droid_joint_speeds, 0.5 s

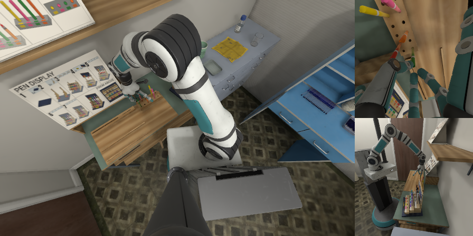R joints -46 34 98 3 48 -95, 437 411 1028, -3 3 -100, -75 66 4, 15, tips 0 -15 147, 113 -36 129, 9 13 147, -9 13 147, -112 -37 129. Torso joints 786. Base. Camera -3 183 1705, 36 -4 -93, -11 -99 0

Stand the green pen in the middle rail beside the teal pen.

[0.00, 0.05, 0.04, 0.01, -0.11, -0.04, 0.90, 0.000, 0.000, 0.000, 0.000, 0.000, 0.000, 0.000, 0.000, 0.000, 0.000, 0.000, 0.000, 0.000, 0.000, 0.000, 0.000, 0.000, 0.000, 0.000]
